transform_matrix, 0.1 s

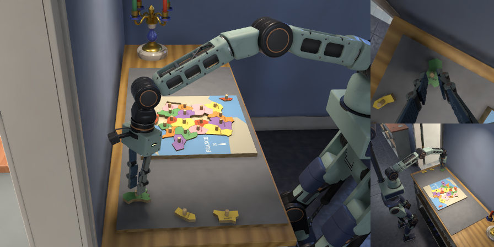R 728 158 864, 11 10 -99, 69 -73 0, 24. Base. Camera 681 1034 1650, -8 -83 -55, -100 8 3
matrix: 0.719 0.686 0.111 0.728 0.678 -0.727 0.103 0.158 0.151 0.001 -0.989 0.864; gripper: 0.024
base: 0.000 0.000 0.000

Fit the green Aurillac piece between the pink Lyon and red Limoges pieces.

matrix: 0.719 0.686 0.111 0.728 0.678 -0.728 0.102 0.158 0.151 0.002 -0.988 0.851
